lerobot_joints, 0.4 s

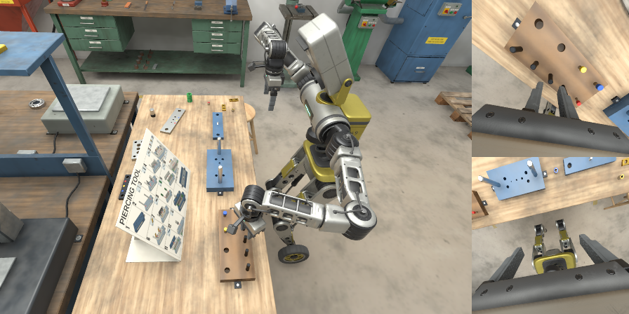R joints 128 25 -82 110 131 -98 91, 276 -45 333, 0 0 -100, 0 -100 0, 110. L joints 93 80 -92 101 91 -90 50, 396 429 109, 0 -1 -100, 50 -87 0, 29. Torso joints 418. Base. Camera 507 833 921, -9 -68 -73, -100 7 5
{"right_j1.pos": 128.1, "right_j2.pos": 24.6, "right_j3.pos": -82.0, "right_j4.pos": 110.3, "right_j5.pos": 131.3, "right_j6.pos": -98.4, "right_j7.pos": 91.4, "right_grip.pos": 100, "left_j1.pos": 92.8, "left_j2.pos": 80.5, "left_j3.pos": -92.1, "left_j4.pos": 101.0, "left_j5.pos": 90.9, "left_j6.pos": -90.4, "left_j7.pos": 50.4, "left_grip.pos": 27, "t1.pos": 418.5, "forward.pos": 0.0, "left.pos": 0.0, "turn_left.pos": 0.0}

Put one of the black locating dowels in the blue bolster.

{"right_j1.pos": 128.1, "right_j2.pos": 24.6, "right_j3.pos": -82.0, "right_j4.pos": 110.2, "right_j5.pos": 131.3, "right_j6.pos": -98.4, "right_j7.pos": 91.4, "right_grip.pos": 100, "left_j1.pos": 91.6, "left_j2.pos": 80.3, "left_j3.pos": -92.7, "left_j4.pos": 101.0, "left_j5.pos": 90.1, "left_j6.pos": -89.0, "left_j7.pos": 50.7, "left_grip.pos": 27, "t1.pos": 418.4, "forward.pos": 0.0, "left.pos": 0.0, "turn_left.pos": 0.0}
